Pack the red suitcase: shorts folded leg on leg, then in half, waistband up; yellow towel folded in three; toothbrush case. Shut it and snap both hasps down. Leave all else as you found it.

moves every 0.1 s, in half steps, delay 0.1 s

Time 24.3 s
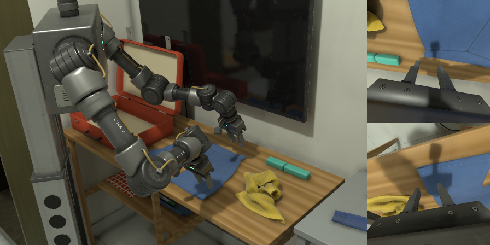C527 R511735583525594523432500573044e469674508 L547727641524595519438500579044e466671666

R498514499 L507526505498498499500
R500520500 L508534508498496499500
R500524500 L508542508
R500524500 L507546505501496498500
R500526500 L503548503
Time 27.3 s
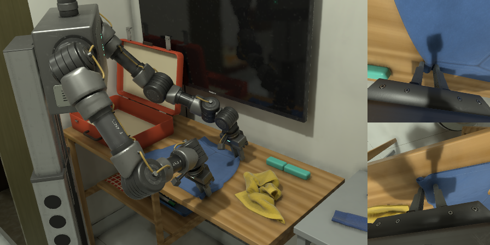C527 R511745583525594524432499573024e466675507 L549745642524595520436500577024e469668663

R501502498498500499497 L502504501500500500497
hold
R501504498500500500497 L500502500500500500497
hold
R501504498500500500497 L499504502500500500497
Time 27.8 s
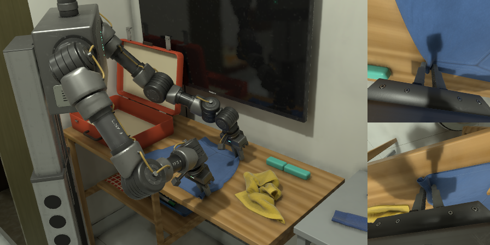C527 R511745583525594524432500573016e465675507 L549745642524595520436500577016e469668663

hold
R501504498498500499497 L500504500500500500497
hold
R501504498497500501497 L502504501500500500497
hold
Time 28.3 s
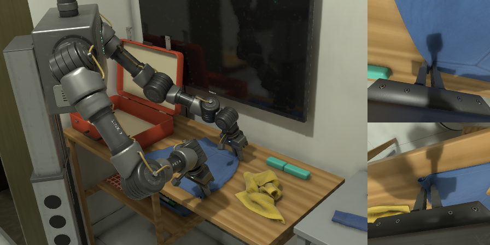C527 R511745583525594524432500573010e465675507 L549745642524595520436500577008e469668663

R501504498500500500497 L501504503500500500497
R501504498500500500500
L499504502
hold
hold
